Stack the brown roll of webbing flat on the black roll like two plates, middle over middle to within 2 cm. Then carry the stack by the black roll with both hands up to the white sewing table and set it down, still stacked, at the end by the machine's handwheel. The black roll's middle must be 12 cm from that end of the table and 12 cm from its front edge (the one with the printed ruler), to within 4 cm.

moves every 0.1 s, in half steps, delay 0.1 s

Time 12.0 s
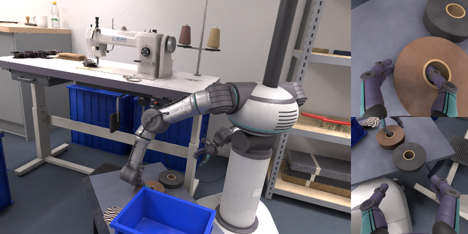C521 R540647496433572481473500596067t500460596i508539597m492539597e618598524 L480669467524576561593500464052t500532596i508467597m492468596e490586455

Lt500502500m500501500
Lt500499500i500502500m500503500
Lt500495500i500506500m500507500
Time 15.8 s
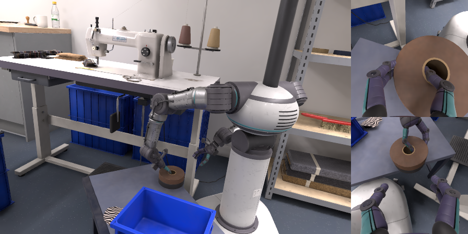C521 R540646496433572481473500596067t500460596i508539597m492539597e618598524 L505662495548575545568500427034t500524595i508479596m492478596e497576478

Lt500501500i500499500m500499500
Lt500503500i500497500m500497500
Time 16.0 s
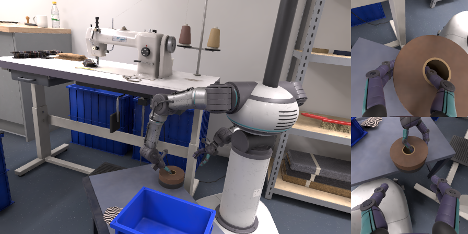C521 R540647496433572481473500596067t500460596i508539597m492539597e618598524 L505663495548576544568500427037t500526596i508478596m492477596e497576478

L500500500t500507500i500493500m500493500
Lt500508500i500491500m500491500
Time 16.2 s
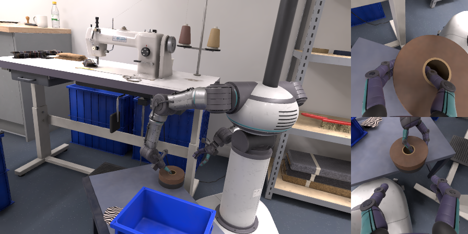C521 R540647496433572481473500596067t500460596i508539597m492539597e618598524 L505663495548576545568500427040t500527596i508476596m492476596e497576478

hold
hold
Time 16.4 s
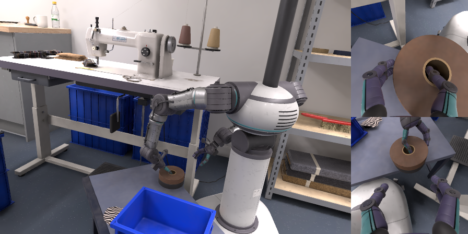C521 R540647496433572481473500596067t500460596i508539597m492539597e618598524 L505663495548575545568500427051t500533596i508471597m492470596e497576478

hold
hold
hold
